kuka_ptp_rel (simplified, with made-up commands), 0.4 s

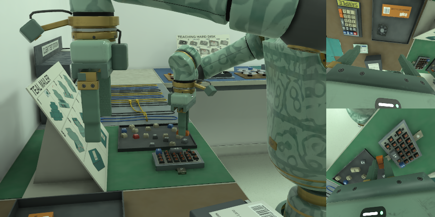R joints 69 25 -68 118 121 -140 -22, 403 -77 75, 1 0 -100, 36 93 0, 18. L joints 119 49 -97 71 142 -124 65, 575 385 257, 0 0 -100, 0 -100 0, 110. Torso joints 268. Base. Camera 495 866 408, -3 -96 -27, -100 3 0

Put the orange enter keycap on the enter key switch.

R: PTP_REL {A1 -0.95, A2 -5.28, A3 -2.52, A4 -2.14, A5 -2.61, A6 -0.22, A7 -19.71}
R: GRIP(13.0)
L: PTP_REL {A1 -0.15, A2 -0.07, A3 0.02, A4 -0.08, A5 -0.11, A6 0.11, A7 -0.09}
